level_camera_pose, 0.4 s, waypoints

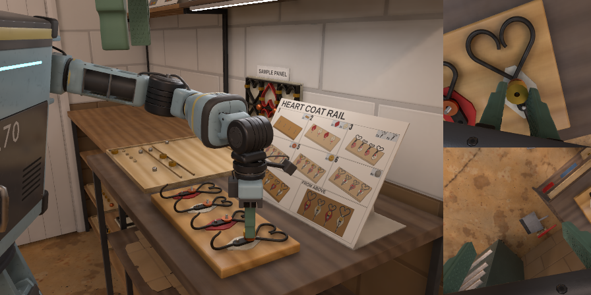R -87 -1 376, 0 100 0, -4 0 100, 110. L 54 401 734, 0 100 0, -4 0 -100, 26. Base. Camera 457, 0 29 96, 100 2 0
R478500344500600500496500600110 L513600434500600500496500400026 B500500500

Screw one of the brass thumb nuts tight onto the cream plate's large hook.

L513600434500600500493500400010
